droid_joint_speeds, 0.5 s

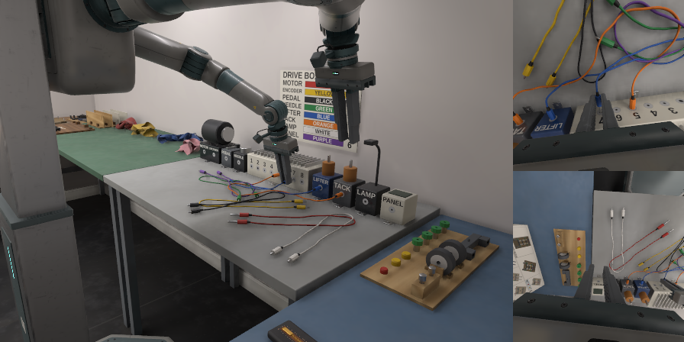R joints 107 91 -114 127 -104 74 -137, 449 -503 295, 23 -1 -97, 9 100 1, 22. L joints 73 -5 -113 61 -111 59 -102, 670 -100 46, 25 0 -97, 1 100 0, 13. Torso joints 875. Base. Camera -279 -995 460, 64 71 -28, 74 -67 0

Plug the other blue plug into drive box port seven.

[0.00, -0.01, 0.00, -0.01, 0.00, 0.00, 0.00, 0.83, -0.02, -0.04, 0.02, -0.14, 0.05, -0.02, -0.12, 0.95, 0.000, 0.000, 0.000, 0.000]
